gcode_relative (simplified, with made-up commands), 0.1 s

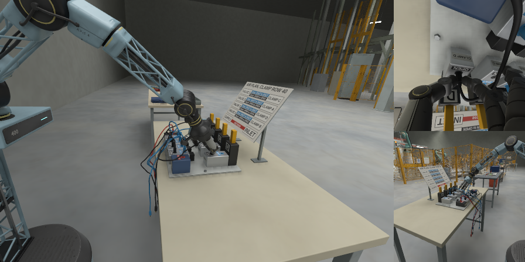R 947 -97 955, 52 24 -82, -29 95 10, 6, tips 0 -15 174, 30 98 175, 0 14 178, -30 97 175. Base. Camera 681 -839 1309, 24 92 -32, 97 -23 5

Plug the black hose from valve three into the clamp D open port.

G91 G1 X-1.3 Y-0.2 Z4.2 A-0.4 B0.4 C-0.2 S17.7
M100 (thumb) 0.0 -9.0 2.7
M100 (index) 0.0 5.3 -4.1
M100 (middle) 0.0 13.5 4.5
M100 (ring) 0.0 4.7 -3.6
